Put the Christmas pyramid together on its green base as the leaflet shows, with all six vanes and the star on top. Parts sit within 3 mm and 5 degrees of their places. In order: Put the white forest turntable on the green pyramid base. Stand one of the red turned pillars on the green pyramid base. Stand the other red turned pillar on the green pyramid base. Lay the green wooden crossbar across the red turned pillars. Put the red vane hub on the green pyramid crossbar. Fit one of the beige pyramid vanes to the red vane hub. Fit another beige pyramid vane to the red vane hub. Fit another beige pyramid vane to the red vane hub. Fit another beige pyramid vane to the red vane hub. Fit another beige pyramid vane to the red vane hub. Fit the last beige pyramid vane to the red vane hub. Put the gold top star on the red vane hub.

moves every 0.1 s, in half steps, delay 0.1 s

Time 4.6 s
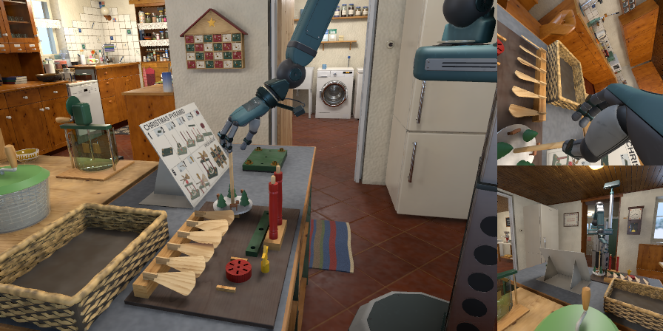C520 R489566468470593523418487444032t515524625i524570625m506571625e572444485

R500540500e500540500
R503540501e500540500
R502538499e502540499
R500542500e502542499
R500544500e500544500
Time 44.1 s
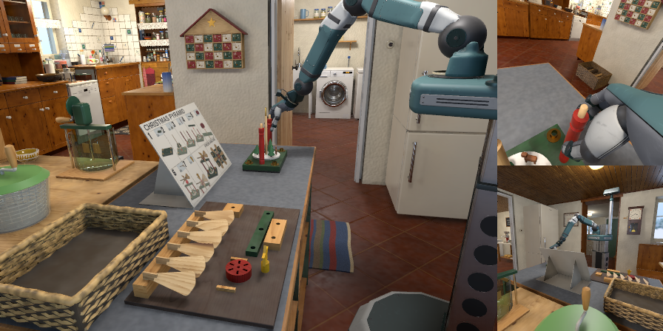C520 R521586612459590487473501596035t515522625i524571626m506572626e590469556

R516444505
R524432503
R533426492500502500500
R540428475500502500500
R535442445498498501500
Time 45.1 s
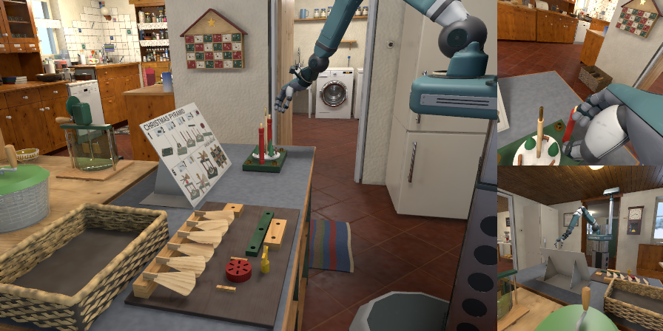C520 R530564593460590485467501594035t515522625i524571626m506572626e599443543

R473508387500480500500
R473508387500478500500
R472510387500478500500
R472508387498478501500
R473508387498478501500
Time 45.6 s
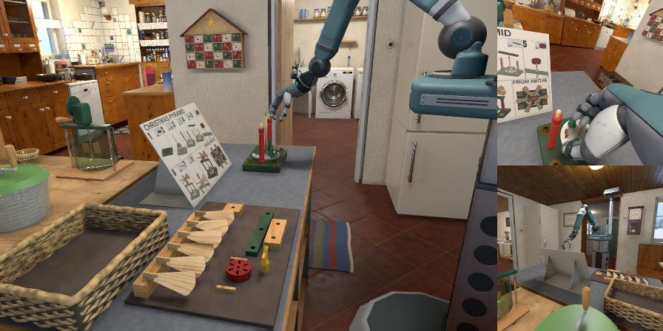C520 R524566564464591478450501586035t515522625i524571626m506572626e594441532

R473508387500476500500
R473510387500476500500
R473508387498476501500
R475508386498476501500
R476508388498476501500
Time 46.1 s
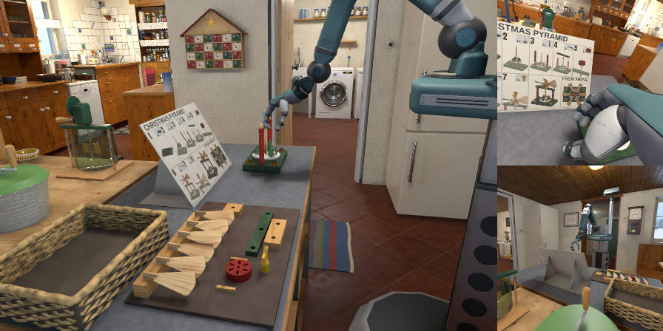C520 R518568536469591471433501574035t515522625i524571626m506572626e589441520

R479508404500480500500
R483506424500484500500
R488504449498490501500
R492500469498494501500
hold
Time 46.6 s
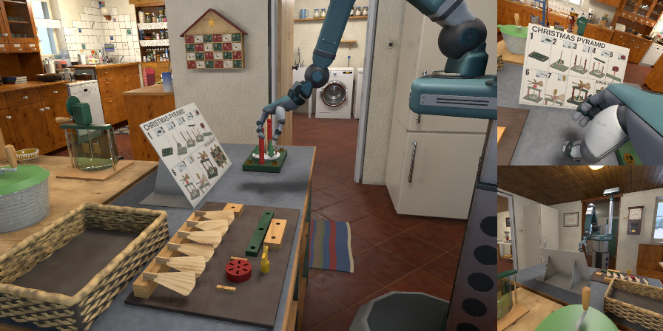C520 R513570514474591467422501563035t515522625i524571626m506572626e585442511

hold
hold
hold
Rt500497501i500505501m500501500
R500500500t500487502i499515502m500510501
Rt500476500i498527500m499521501
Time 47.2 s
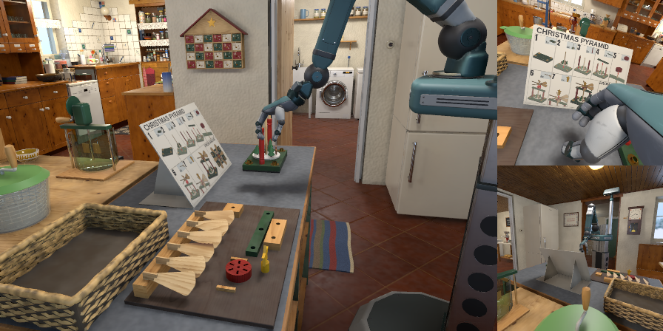C520 R513570512475591466421501562039t515520625i524574626m506573626e585443510

Rt501472498i498527498m498524501
Rt501478497i498516498m498524499
Ri499509498m499515498
hold
Rm500503499
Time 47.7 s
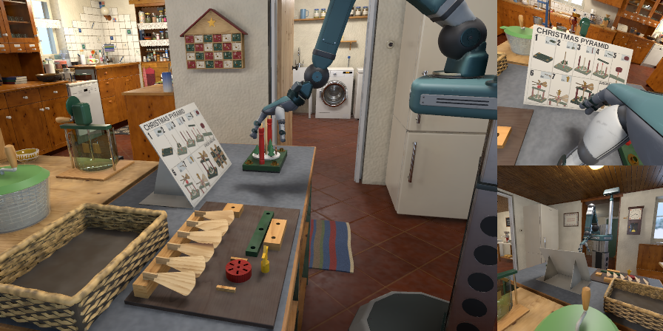C520 R513570512475591466421501562096t516489623i521603625m504603626e585443510

R501502497500498500500t500504501i500495501m500496500
R499512484504492499500
R498524467508484498500t499509501i500490501m500490500
R497538449511476496500t499511500i500494500m500489500
R499546435513470496500t500510500i500491500m500489500
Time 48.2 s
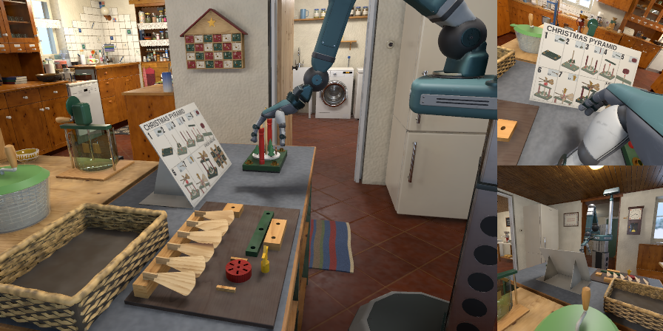C520 R513573508478592468417500555087t515495625i521597626m504598625e583444509

R498552425513470496500t500511500i500489500m500488500
R497556421510472499500t500513500i500488500m500488500
R497558421506476500500t500511500i500489500m500490500
R495556422502480499500t500504500i500499500m500499500
R493554425498486501500t500502500i500496500m500496500
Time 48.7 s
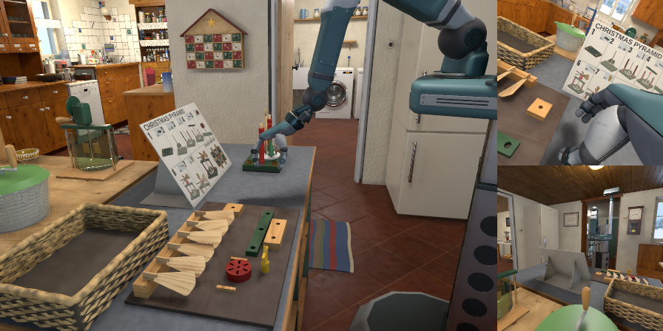C520 R512588489488595472406497533053t515513624i521581626m504581626e575455500

R494554426494490502500t500503500i500496500
R495554428492494500500
R496552432492496500500t500505499m500498499
R497544442492498500500t500499500m500499500
R497534455492500500500t500501500
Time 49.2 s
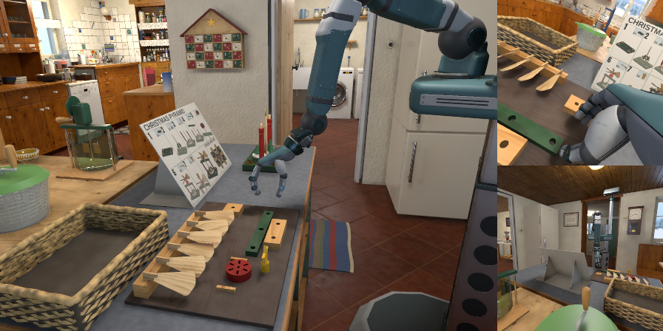C520 R511602471490594467404499526045t515517624i521577626m504577625e569468489

R497522470t500499500
R499512482
R500504492
R501502497500500500500
hold
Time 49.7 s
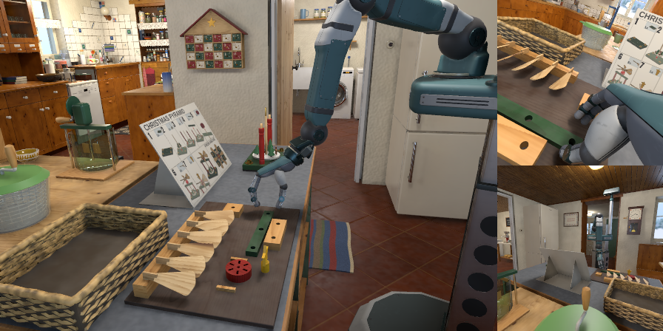C520 R510606465490593464403500526046t515516624i521577626m504577626e568474485

hold
R499508498
R498518494498500501500t500501500i500499500m500499500
R496528489
R496530487
R496528489498500501500t500505500i500496500m500498500
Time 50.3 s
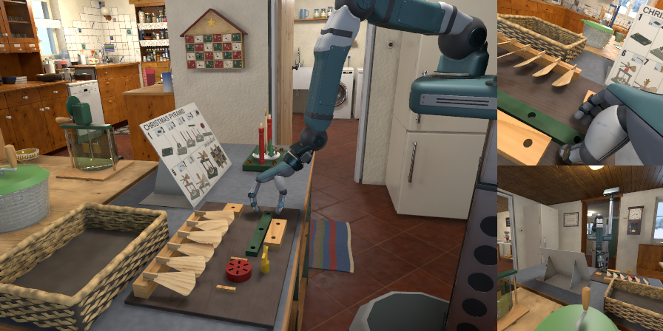C520 R509610463490592463403500526045t515517624i521577626m504576625e567477484

R498522492t500500501i500499500m500499500
R499512496t500504500i500497500m500498500
Rt500499500i500501500m500501500
hold
Rt500505500i500494500m499496501
Rt500505500i500494500m499496501
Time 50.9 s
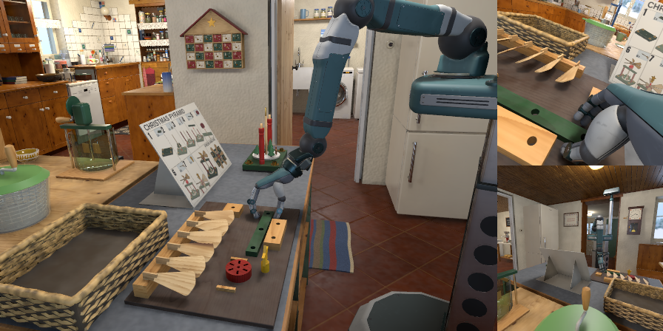C520 R509614462489592462403499526041t515519624i521575626m505574625e566482483

Rt500505500i500494500
Rt500505500i500494500m500495500
Ri500494500m500494500
Rt500504500i500494500
Rt500499500i500499500m500495500
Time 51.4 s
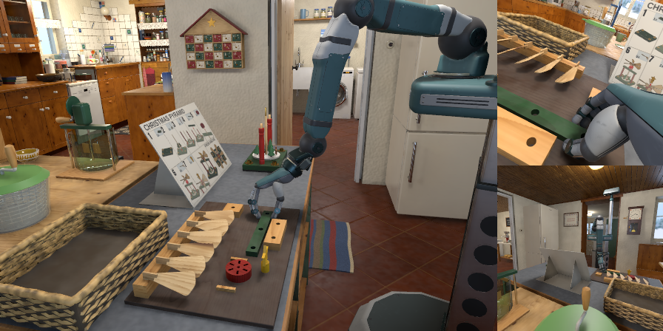C520 R508614462489592462403499526028t515525625i521566626m504570625e566482483

Ri500499499m500495500
Rm500495500
Rm500495500
Rt500502500m499500500
Rt500507498i500497499m500499499
Rt500512498i500494499m500498499
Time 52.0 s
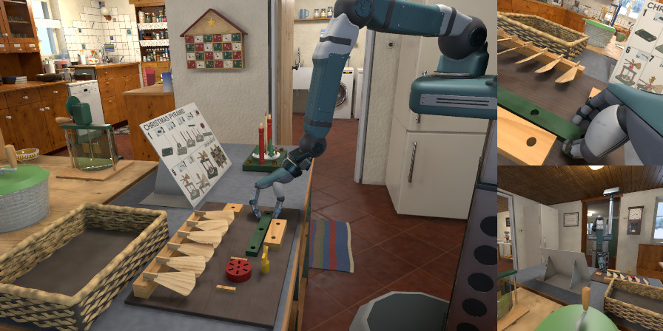C520 R509614462489592462403499526026t515524625i521565625m504565625e566482483

Rt501514497i500492498m500496499
Rt501512497
hold
Ri499492498
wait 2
R504500507503498497500
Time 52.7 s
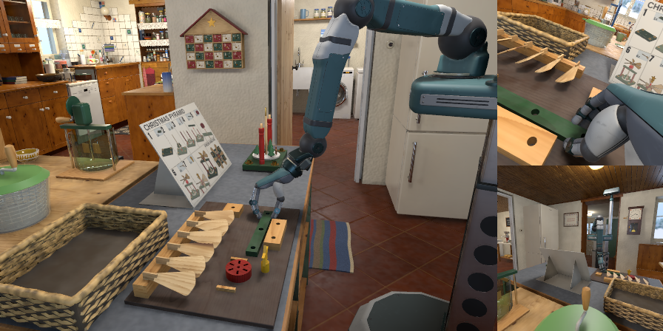C520 R509614462489592462403499526024t515526624i521564625m504565625e566482483

R508496519507498496500
R507494537511496495500
R506494555513496496500t500508499i500494498m500497499
R504494568516496497500
R506498574518494497500
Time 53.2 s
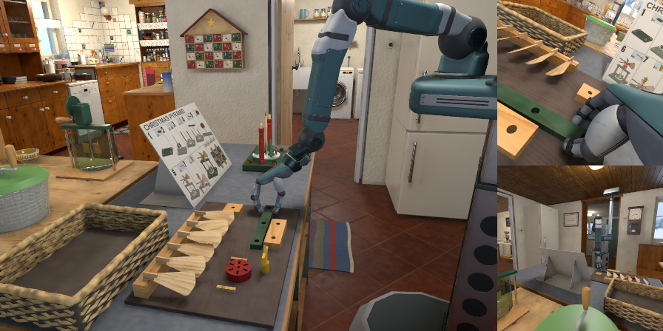C520 R510613471493595469403500523024t515526624i521564625m504565625e566479487

R505498578519492494500t501509498
R506498580520492496500
R506498580520492496500t501510498
R506502582520490496500t501509498
R506502580520488496500
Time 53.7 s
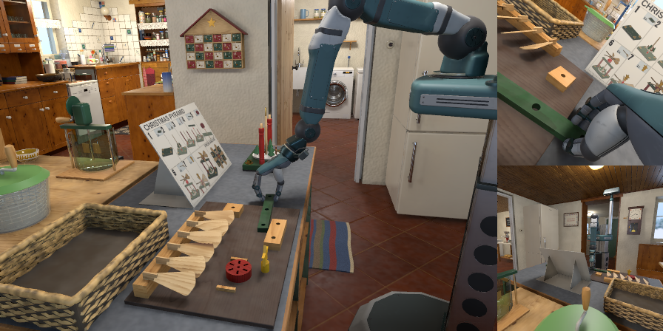C520 R512613491498599485401501516024t515526625i521564625m504565625e565476497

R507502577522486497500
R506502574525482499500
R507504571525480499500
R507506565527478500500
R506508561527476500500
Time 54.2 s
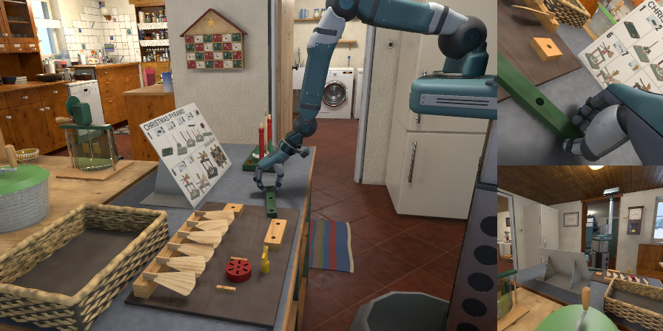C520 R514614511500600506400500501022t515527624i521563625m504564625e566476508

R507510556528474502500t500507498i500496499
R508514554528476502500t500508498i499495499m500498500
R508516548526478502500t500509498i499494499
R509520543521482502500
R509524535517486501500t500510498i500493499m500499500
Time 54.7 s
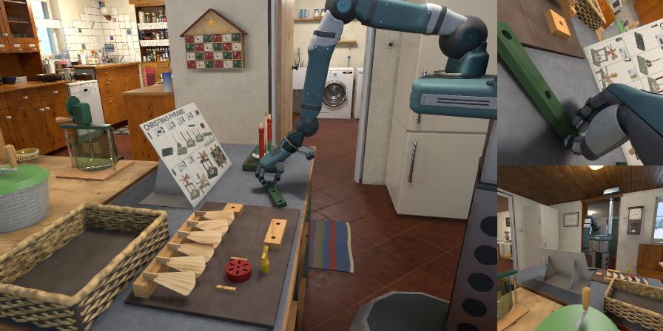C520 R515614523494596527402499482017t516530624i521562624m504561624e566477514

R508526527513490500500
R506526521
R505524515503498497500t500511497i500493498m500499499
R505524511
hold
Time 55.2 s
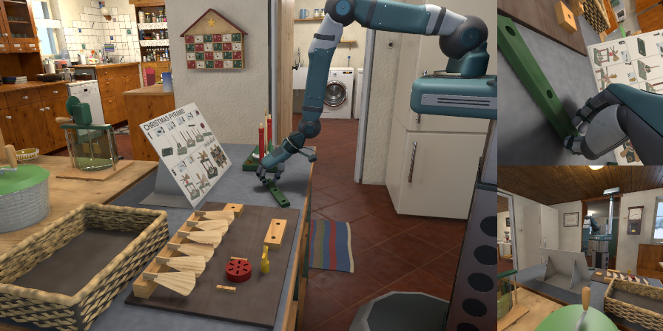C520 R515614528489593536404498474016t516529624i521561624m504560624e566479516

hold
R507518508t500509498i500495499
R507512508t500503499i500498500
R504510507t500498500i500501500m500501500
R504508507t500496500i500503500m500504500
R504506507t500495500i500505500m500506500
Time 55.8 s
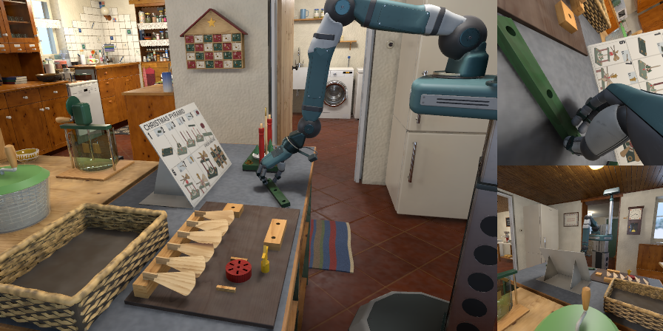C520 R515614528490593536404499474018t516528624i521562624m504560623e566478517

R502504506t500488500i500516501m500515501
R501492502t499490500i500520501m500514501
R501480497497502499500i501520501m500510501
R506472477493502498500i501506501m500504501
R511478455491502497500i500497501m500502501
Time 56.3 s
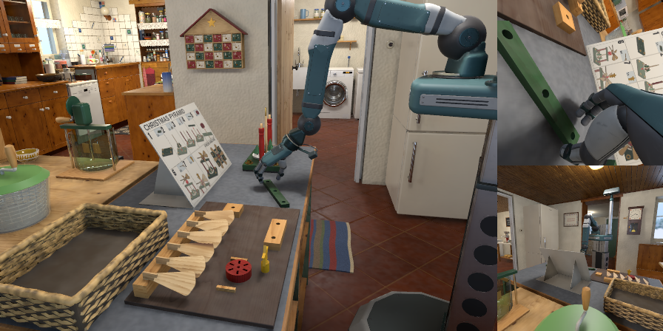C520 R516612528491593535403500475048t515517624i521583625m504576625e567476517

R513490440486502496500i500494500
R513500433486504494500
R513504440486504494500i500498500
R510504451488502495500
R507504469493502498500
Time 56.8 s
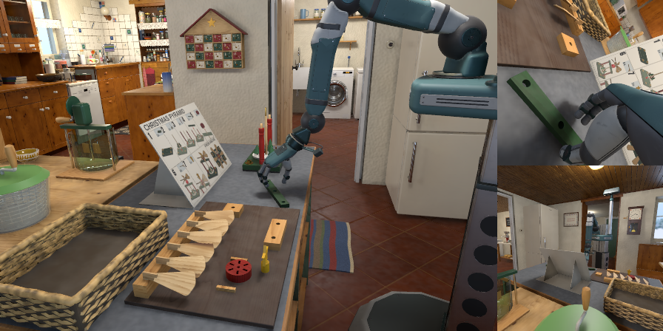C520 R519610513496597524403502477047t515516624i521578625m504577625e567472509

R503502482
R501502491497500499500
hold
hold
hold
R498508501501500502500t500501500i500499500
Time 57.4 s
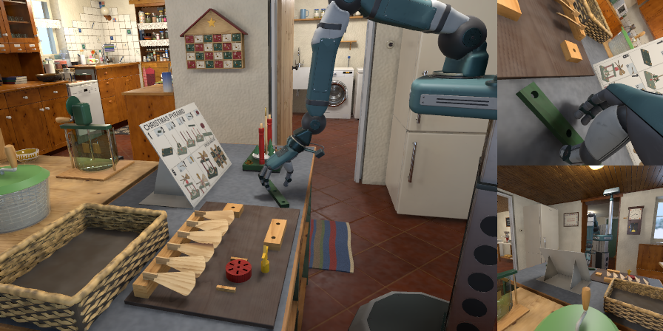C520 R520611509497597522403502478046t515516624i521577625m504577625e567472506

R496516499501498504500
R494524502t500505500i500497500m500498500
R494526502501500504500t500500501i500499500m500499500
R497524503501500502500t500505500i500496500m500498500
R497518503t500499500i500501500
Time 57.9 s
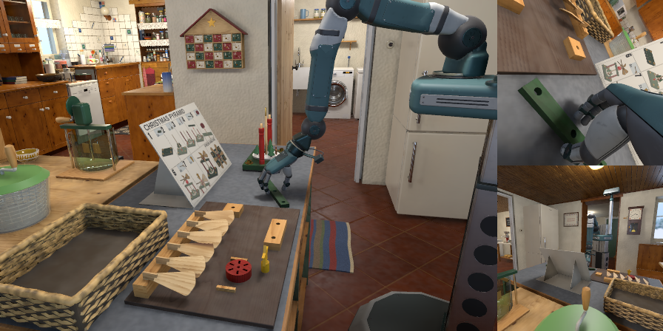C520 R519615509495597523403500477042t515519624i521575625m504576625e566476506

R499510503i500501500
Rt500504500i500495500m500495500
Ri500496500m500495500
Ri500496500m500495500
Rt500505500i500495500m500495500
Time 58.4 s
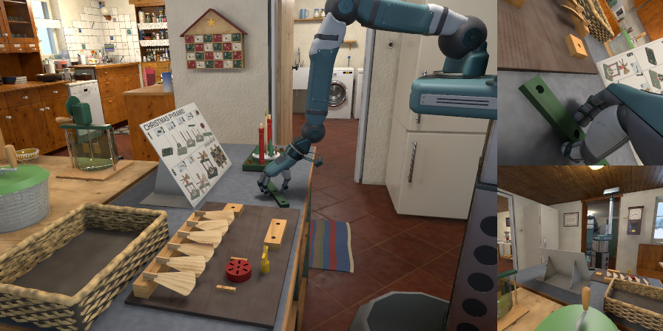C520 R518617509494597523403499477035t515522624i521572625m504572625e565478507

Rm500495500
Rt500505500i500495500m500495500
Rt500505500i500494500m500495500
Rt500500499i500493500m500500499
Rt500499499i500492499m500500499
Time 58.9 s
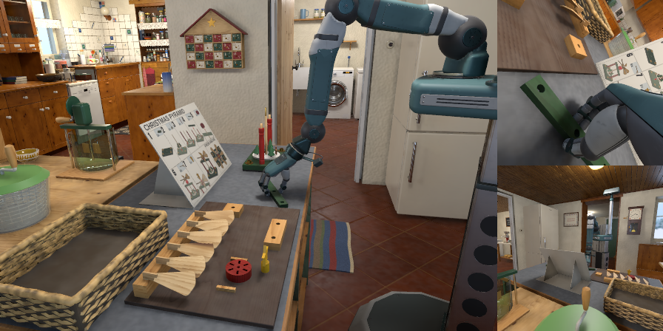C520 R518617509493597523403499477028t515526625i521570626m504566626e565478506

Ri500491499
Ri500491499
Rt500503500i500496499
Rt501510498i500493497m500497499
Rt501517496i500490496m500495498
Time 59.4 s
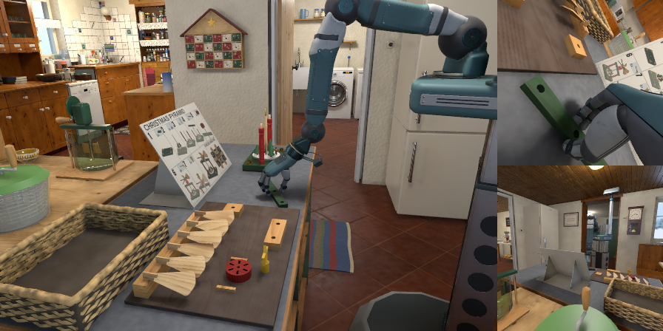C520 R518617509493597523403499477027t515524624i521565626m504566625e565478507

Rt501517495i500488496
R505500503t501516496
R505492503i500487497m500495499
R503484503
R501476502t501510498i500491498m500497499
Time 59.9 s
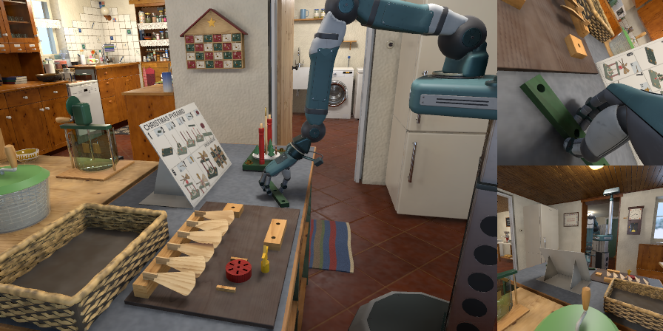C520 R518616510494597523403500477023t515527624i521564626m504565625e565478507

R500466500
R500458500
R500462500t502512497
R501470502
R501480502
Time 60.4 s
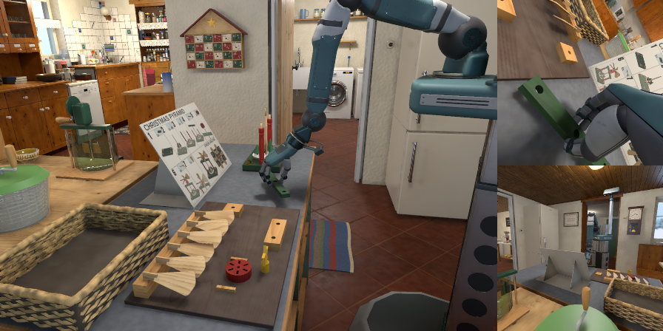C520 R518607510494597523403500477024t515526624i522564626m504565625e568470507

R498488501
hold
R500498500
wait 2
R500476515500502500500
R499448530500506500500
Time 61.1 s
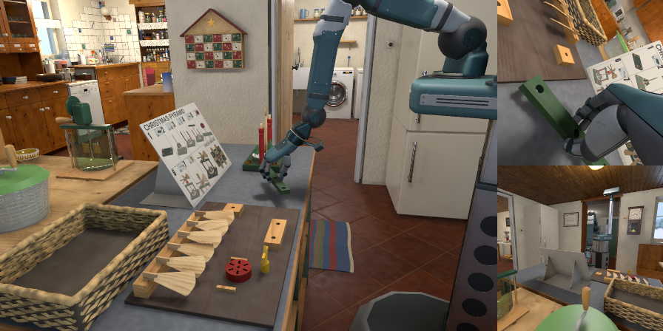C520 R518605510494597523403500477024t515526624i522564626m504565625e569467507

R498422542500510500500
R497408551500512500500
R496402556500512500500i499491497
R497402557500512500500t502514497i499490497m500496499
R497400559500512500500t502516496i499489497
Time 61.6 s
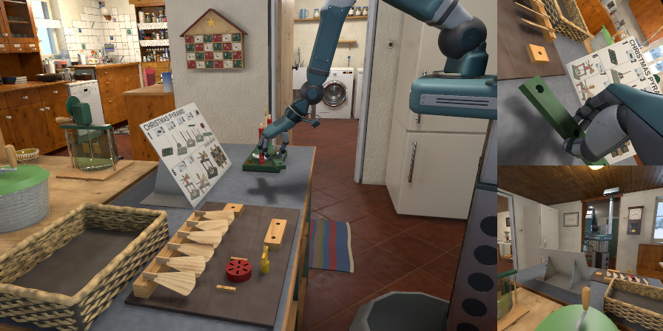C520 R518585520496597523401499485024t515526624i522564626m504565625e578451511

R497400559499512498500t502517495i499489496
R496402562501512497500
R495404566502512499500
R496414575502514499500
R496426587501516497500t501510498i500491498m501497499
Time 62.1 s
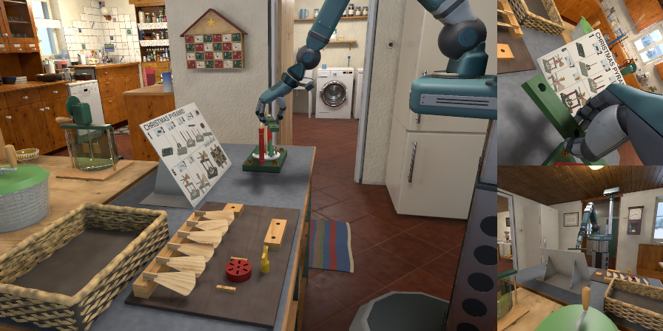C520 R517560535499597524400500495023t516527624i521564625m504565625e594435515

R495448600501516497500
R494466611501518497500t501512497i500490497
R494484615501518497500t502515496i499490497m500496498
R494494617503516497500t502517495i499489496
R495500619503514497500
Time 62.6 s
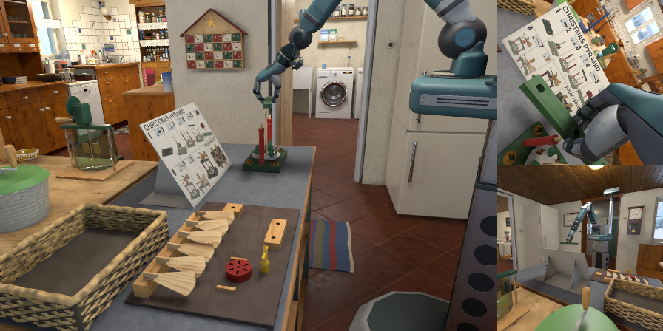C520 R515547560504597524401502511023t515526624i521564626m505565625e599433523

R494502617501514497500
R497514606501514497500
R497528587502510499500
R499532551502506499500
R500528519
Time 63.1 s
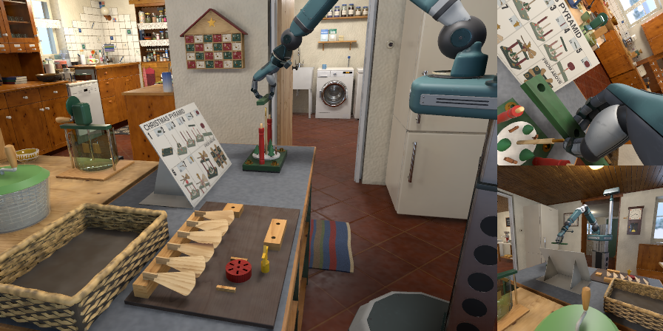C520 R514550587510597524403504523023t516527624i521564625m504565625e595442535

R503520503t502513497i499490498m500496499
R503512501t501511498i500492498m500497499
hold
R500500500
Rt501511497
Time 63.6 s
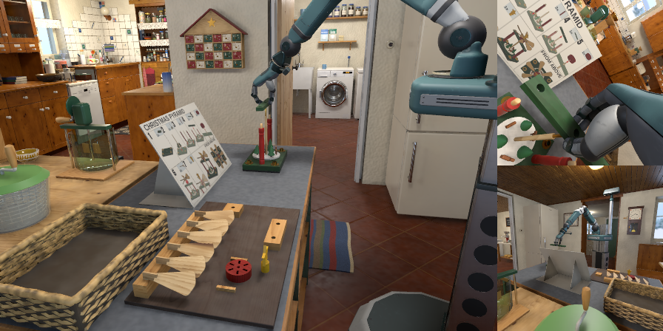C520 R514555590510596524403504523024t516526624i521564626m504565625e593445537

hold
R500500500
hold
R499502498
R499502498
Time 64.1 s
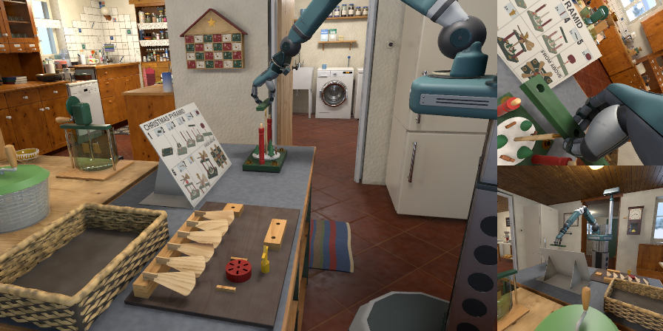C520 R514555590510596524403504523024t516526624i521564626m504565625e593445537

R500504500
R500506500
R502510499
R502512499
R500512500
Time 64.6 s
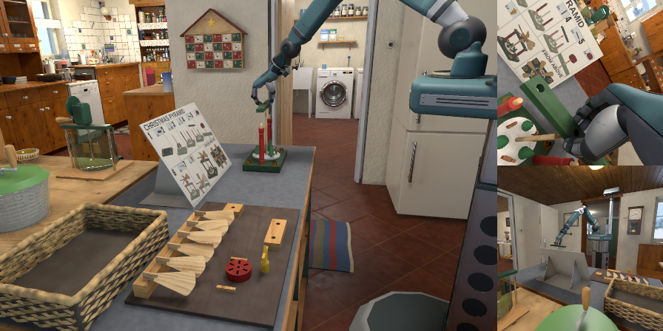C520 R514557590510596524403504523024t516526624i521564626m504565625e593445537

R500512500
R500512500
R500512500
R500510500
R500510500
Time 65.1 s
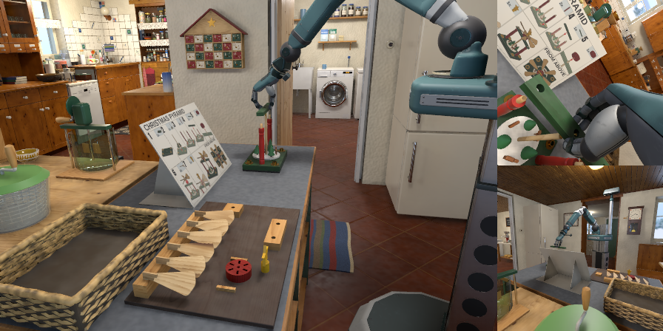C520 R514560590510596524403504523024t516526624i521564626m504565625e592447538

R500512500
R500512500
R500512500
R500510500
R500510500
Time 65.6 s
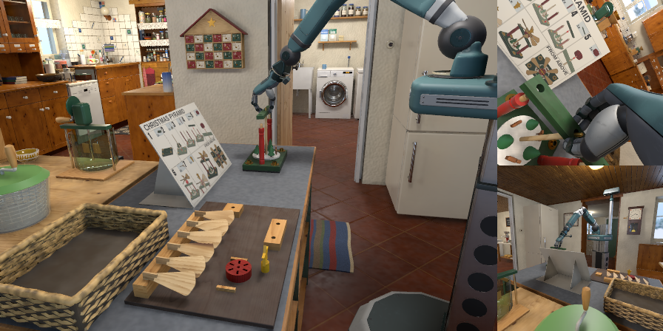C520 R514563590510596524403504523024t516526624i521564626m504565625e590449539

R500510500
R500512500
R500512500
R502512499
R502512499
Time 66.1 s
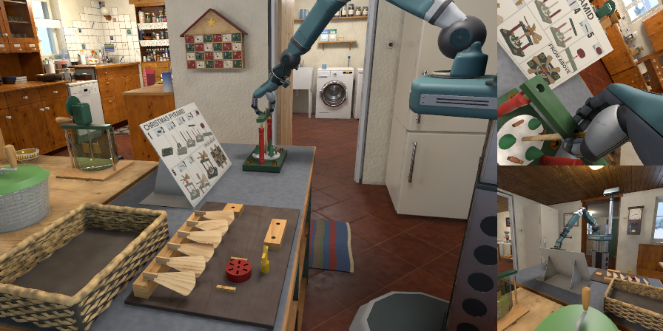C520 R514566590510596524403504523024t516526624i521564626m504565625e589451539

R500512500
R500510500
R500510500
R500512500
R500512500
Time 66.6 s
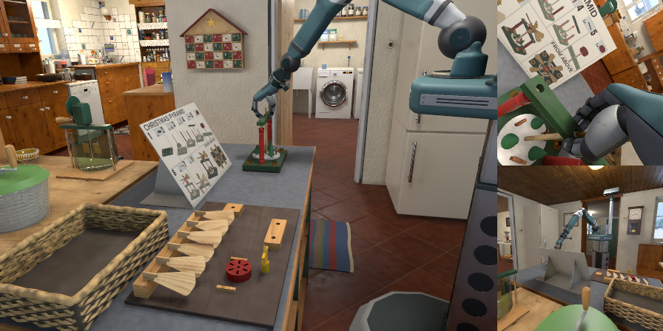C520 R514569590510596524403504523024t516526624i521564626m504565625e588452540

R500512500
R500510500
R500510500
R500512500
hold
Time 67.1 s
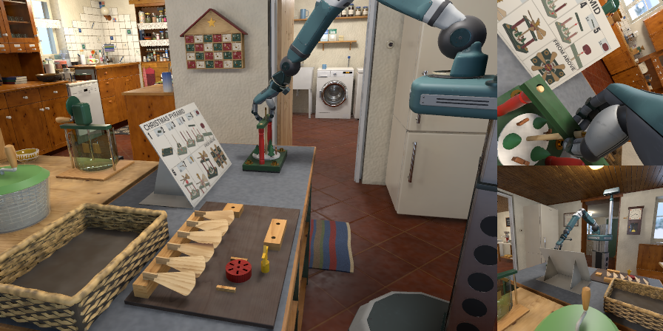C520 R514572590510596524403504523024t516526624i521564626m504565625e587454541

hold
Rt501514496i499491497
Rt501512497i499493498
Rt501509498i499494499m500498500
Rt500503500i500498500m500499500
Rt500499500i501501500m500501500
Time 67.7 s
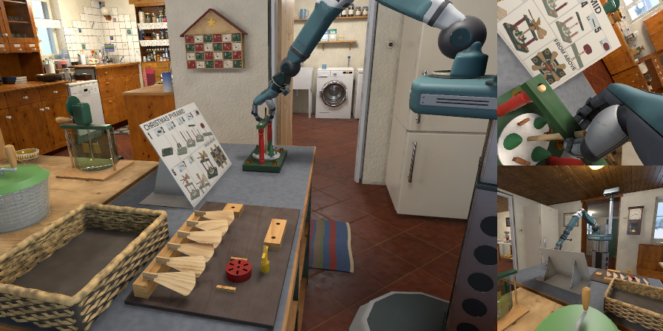C520 R514573590510596524403504523024t516526624i521565626m504565625e587455541

Rt500497500i501503500m500503500
Rt500495500i500505500m500505500
Rt500491500i500511499m500509500
Rt500495500i500508499
Ri500505500
